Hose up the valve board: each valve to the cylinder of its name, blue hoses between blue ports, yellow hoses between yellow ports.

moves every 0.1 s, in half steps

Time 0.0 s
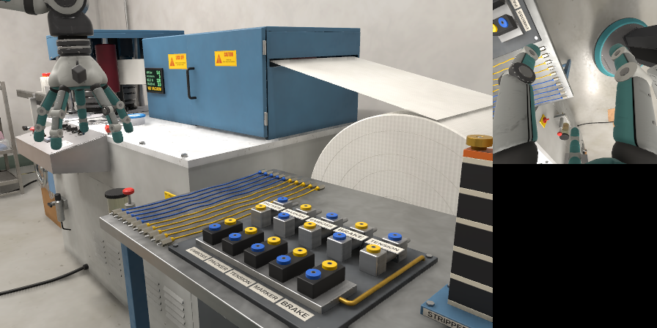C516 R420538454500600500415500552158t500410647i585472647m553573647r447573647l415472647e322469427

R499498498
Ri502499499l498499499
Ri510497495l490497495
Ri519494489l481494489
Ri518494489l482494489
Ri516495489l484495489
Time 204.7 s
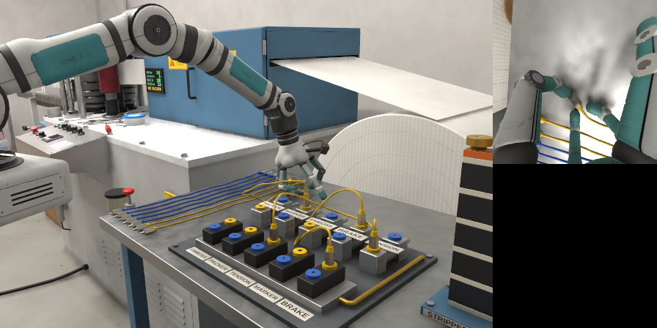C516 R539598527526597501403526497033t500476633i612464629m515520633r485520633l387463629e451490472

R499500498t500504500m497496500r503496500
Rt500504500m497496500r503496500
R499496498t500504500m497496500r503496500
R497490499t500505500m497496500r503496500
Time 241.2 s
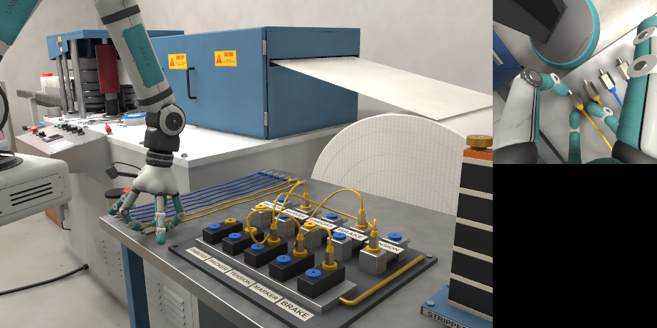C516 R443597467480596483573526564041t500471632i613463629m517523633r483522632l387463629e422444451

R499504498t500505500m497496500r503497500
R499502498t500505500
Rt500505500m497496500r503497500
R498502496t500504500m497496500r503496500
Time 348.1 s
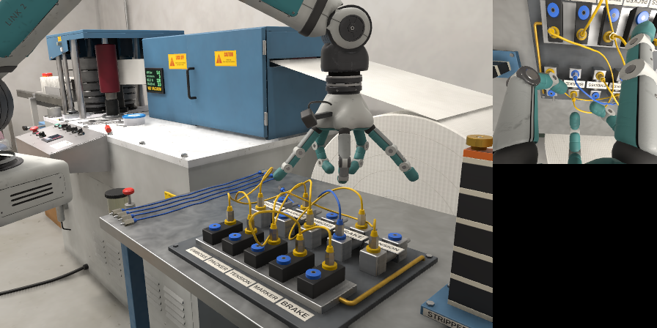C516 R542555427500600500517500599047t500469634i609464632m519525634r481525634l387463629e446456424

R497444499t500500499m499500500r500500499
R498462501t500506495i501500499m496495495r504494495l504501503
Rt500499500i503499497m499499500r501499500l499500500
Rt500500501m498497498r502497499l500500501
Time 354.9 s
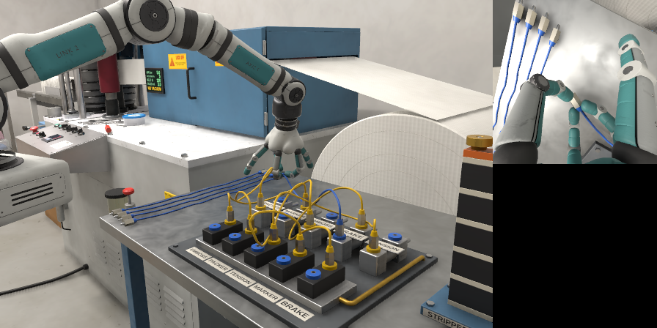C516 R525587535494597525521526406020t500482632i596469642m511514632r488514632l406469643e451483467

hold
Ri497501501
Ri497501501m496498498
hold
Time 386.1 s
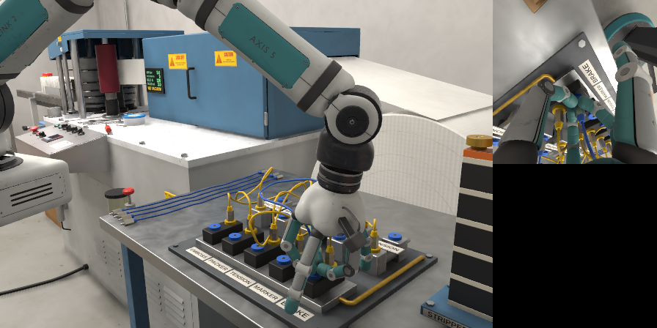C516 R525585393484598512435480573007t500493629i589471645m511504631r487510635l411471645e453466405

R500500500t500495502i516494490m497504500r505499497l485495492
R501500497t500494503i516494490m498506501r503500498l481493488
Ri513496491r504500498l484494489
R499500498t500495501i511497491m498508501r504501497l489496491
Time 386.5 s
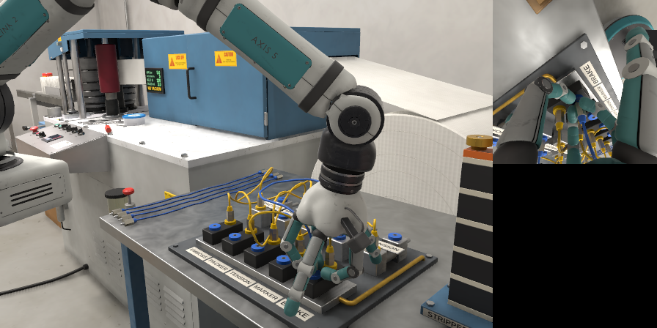C516 R526585392484598512434480573014t500487632i605466635m512507632r487512635l392465634e453467405

Ri509497493m497508502r505501497l493498494
Ri506498495m496509501r505501496
Rt500498500m497507501r506500496
R497498499t500498500m497508500r505501496
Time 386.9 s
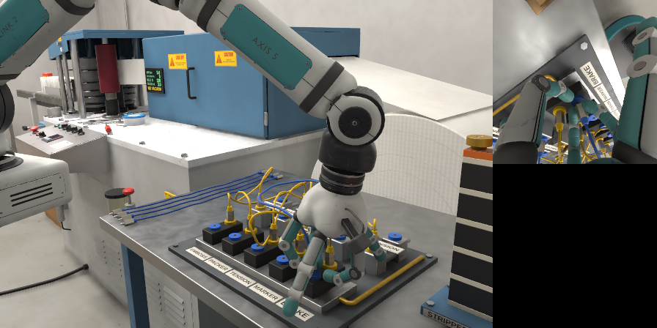C516 R526585392484598512434480573020t500484632i612464629m513514633r487515633l388463629e453467405

R499498498t500498500m496507500
R501498497t500497501m496508500r505502497
Rt500497500m496506499
R499496498t500496500m497506499r503503497
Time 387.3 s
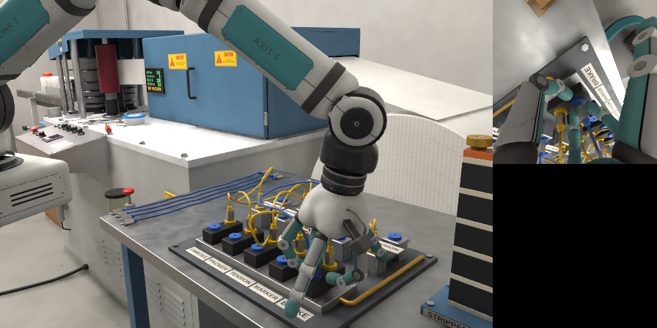C516 R526585391484598512434480573027t500480633i612464629m513520634r488517632l387463629e454467404

R499496498m496504498
Rt500496500m498504498r502504497
hold
Rr502503498
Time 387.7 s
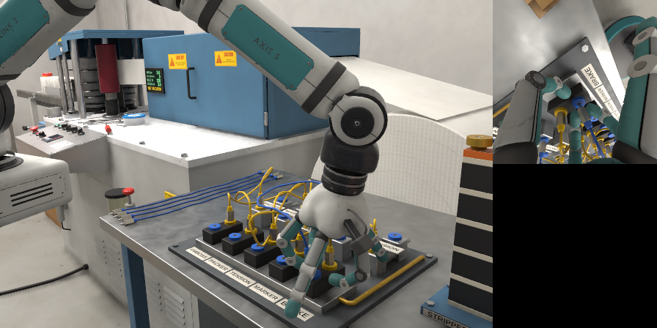C516 R526585391484598512434480573035t500476633i612464629m514525632r487521630l387463629e454467404

Rt500497500m499501499r500504500
Rt500497500m500501499
Rt500497500r499504501
Rt500496500m502502499r497505501
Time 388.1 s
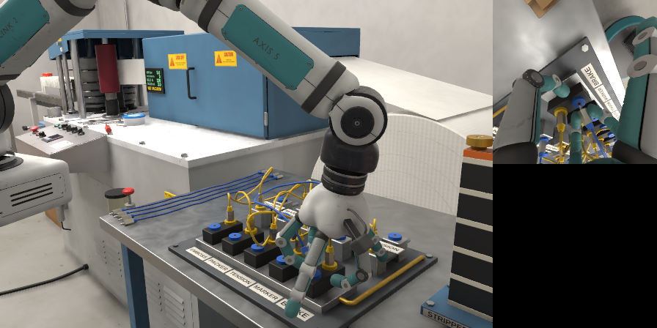C516 R526585391484598512434480573040t500473633i612464629m514526632r486524631l387463629e454467404

Rm502501500r497504501
Rm503500500r497502501
Rm503498501r498499501
Rm502498501r499497501
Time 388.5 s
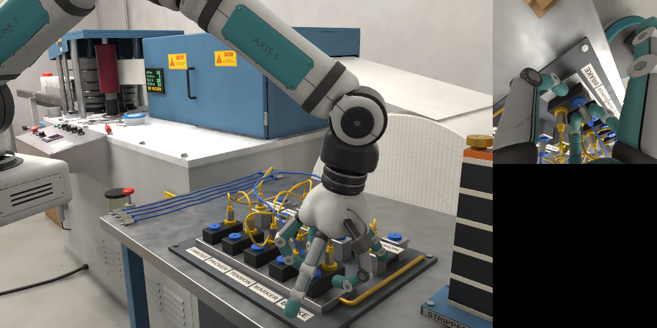C516 R526585391484598512434480573045t500470633i612464629m517526632r482526632l387463629e454467404

hold
hold
hold
hold
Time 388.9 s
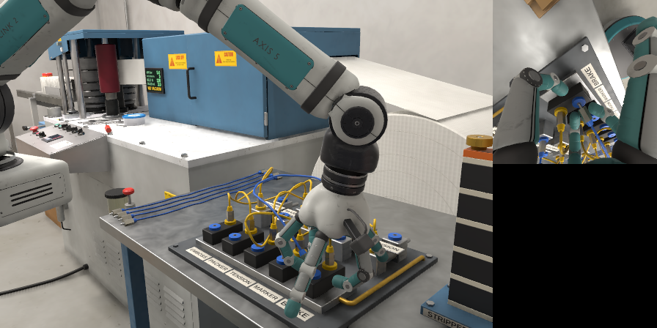C516 R526585391484598512434480573044t500470633i612464629m518525633r482524633l387463629e454467404

hold
hold
hold
R496498502499500492500t500499500
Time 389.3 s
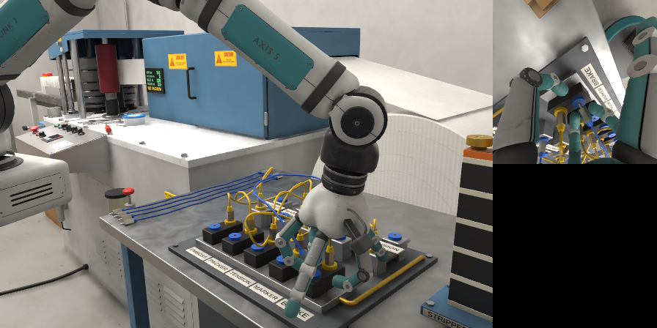C516 R526585391485598512434481573044t500470633i612464629m518525633r482524633l387463629e454467404

R493500505499500487500t500501500m499499500r501499500
R489498509495500489500
R488498512494500492500t500499500
R488496514493500494500t500502500m498497500r502498500
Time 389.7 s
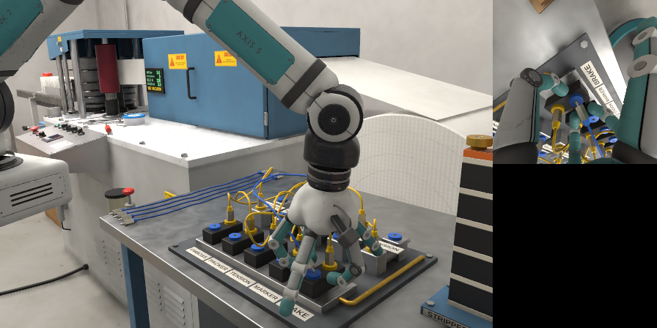C516 R525585393492599509433489573042t500470633i612464629m517524632r483523633l387463629e450462406

R488496512493500494500t500502499m500499499r501499499
R489494509493500494500t500505498i496501504m499498498r502497498l504501504
R490492508493500494500t500503500i501500500m499498500r501498500l499500500
R492490508493500494500t500504501m498497501r502497501
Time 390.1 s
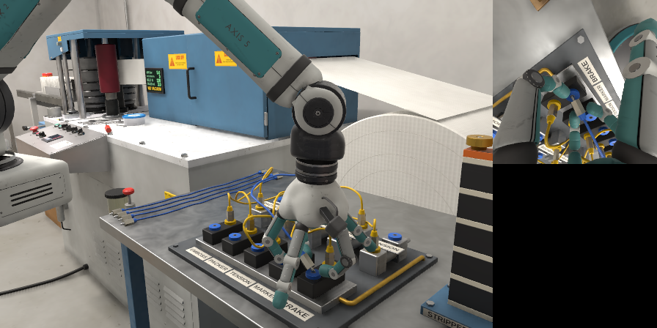C516 R523584395497600503433496574035t500474632i612464630m516522632r485520632l388464630e447458409

R492490508493500494500t500503501r502497501
R492488506495500493500t500504501m497497501r503497501
R491488504t500504500m497496500r503497500
R494488502499500498500t500500499m499499500r501500500
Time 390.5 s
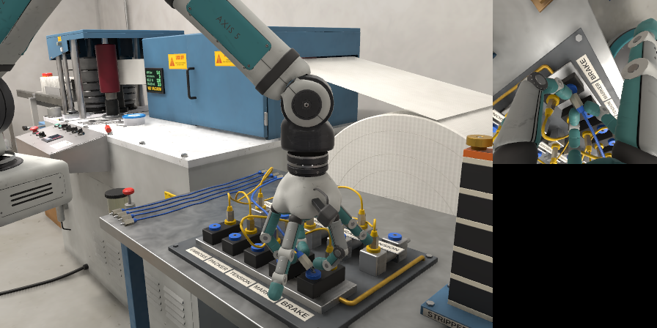C516 R522582396500600500433500574026t500479633i611464631m513518633r487516633l388464630e444455410

R498490501t500502498i500499500m498497498r502498498l501500500
Rt500501500i501499498m499499500r501500500l499499499
Rt500501500i501499499m499499499r501500500
Rt500502499i499501501m499498499r502499499l499500499
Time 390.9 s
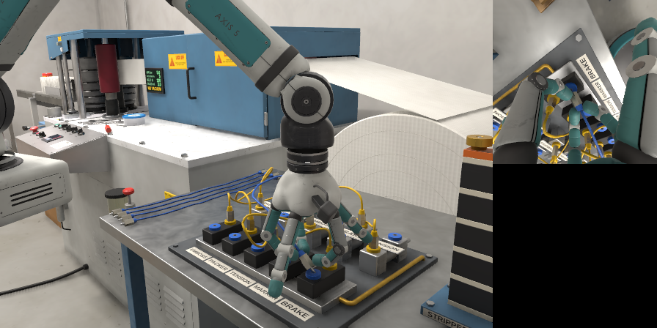C516 R522581396500600500433500574024t500480632i612463630m512517632r488515632l389464631e444454410

Rt500503498i494502505m498497498r503497498l504502504
Ri494502505l507503506
Ri494502505l506502505
Rt500501500i494502505m498498499l506502505
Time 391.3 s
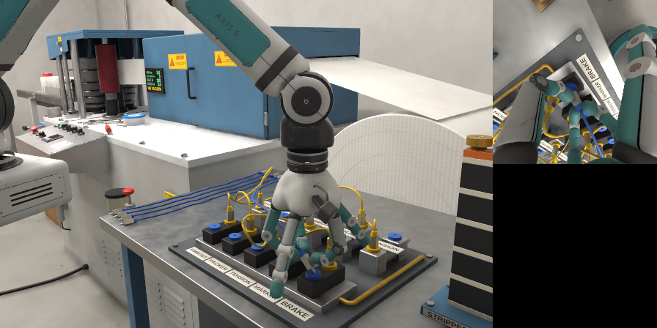C516 R522581396500600500433500574019t500483630i606465635m512515631r489513631l395466636e444454410

Rt500498503i506498495m500501502r499503502l493497494
Rm500502502
Rt500498502r499504503l495498495
Rl496499496
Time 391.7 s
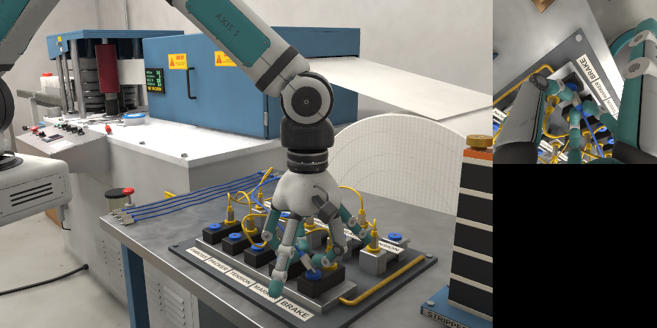C516 R522581396500600500433500574023t500481633i612464630m512516633r488516633l391464632e444454410

Rm499501501r500502501l497499497
Ri501500499m499500500l498499498
Rl497499498
Rr500500499l496499496
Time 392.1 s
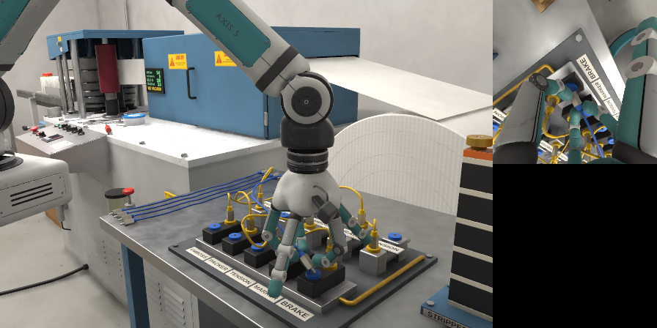C516 R522581396500600500433500574024t500481633i612463630m512517633r488517634l390464632e444454410

R499496498r501500499l496499496
R500496496
R501496493m499499499r501500499l499500499
R504496494
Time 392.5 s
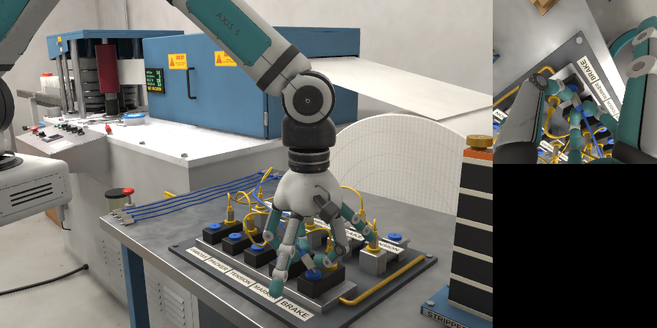C516 R522581395500600500433500574024t500481633i613463629m511516633r488517633l387463629e444455410

R505494496r501499499
R505494496
R503494497
R503494497m499499499r501499500
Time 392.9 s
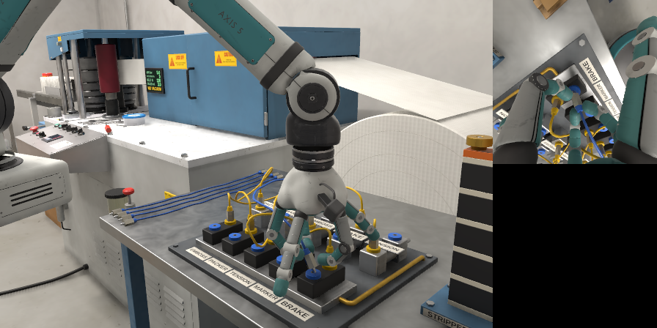C516 R524580394500600500433500574024t500481633i613463629m511516633r488517633l387463629e444455410

R505494496
R505496496r501499500
R503496497
R501496497r501499499
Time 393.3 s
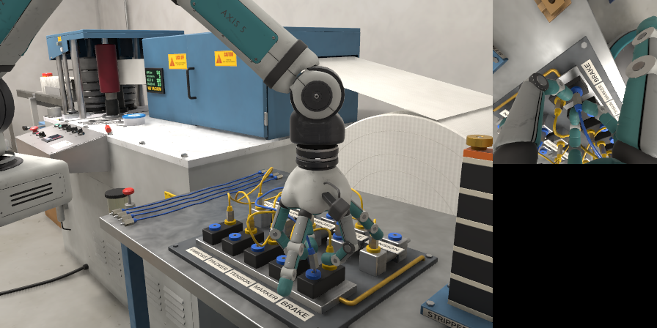C516 R525579393500600500433500574023t500481633i613463629m511516632r488516633l387463629e445456409

R499498498
hold
Rr501499500
hold
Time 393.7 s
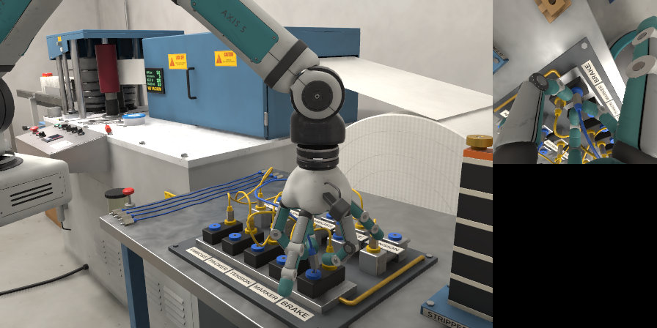C516 R525579393500600500433500574022t500481633i613463629m511516632r489516632l387463629e445456409

hold
hold
hold
hold
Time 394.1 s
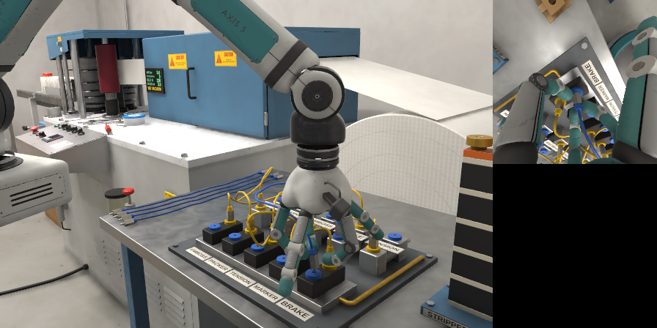C516 R525579393500600500433500574022t500481633i613463629m511516632r489515632l387463629e445456409

Rm500499500
Rt500503500m500500501
R496496502t500505500
R494496502t500505500m500501500
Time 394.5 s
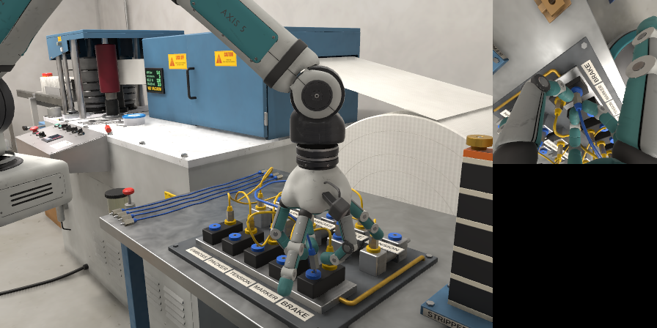C516 R525579393500600500433500574020t500484633i613463629m512516633r489515632l387463629e444455409

R495496504t500505500
R495496504t500505500
Rt500505500
Rt500505500
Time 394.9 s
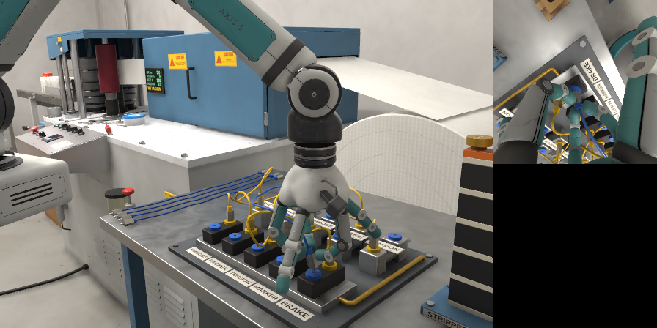C516 R524579394500600500433500574016t500490633i613463629m512516633r489515632l387463629e444455410

R498498501t500505500
Rt500505500
Rt500501499m499498499r501499499l501500501
Rt500503497i497501503m497496498r503496498l503501503
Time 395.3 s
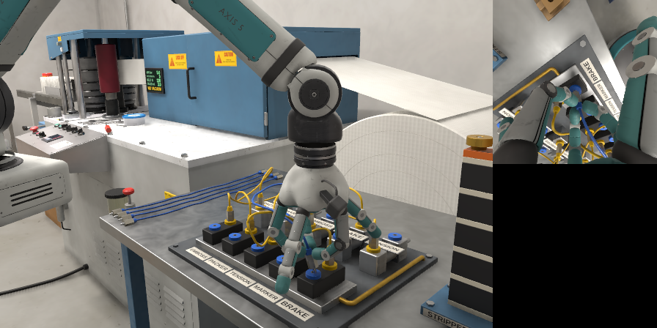C516 R524579394500600500433500574013t500494632i613463629m511516632r489515632l387463629e444455410

Rt500502500i500500499m499498500r501498500l500499500
Rt500500501m500501500r500500501l499500499
Rt500502498i499500500m499498498r501499499l501500501
Rt500503497i499500501m498497498r502498498l504502504
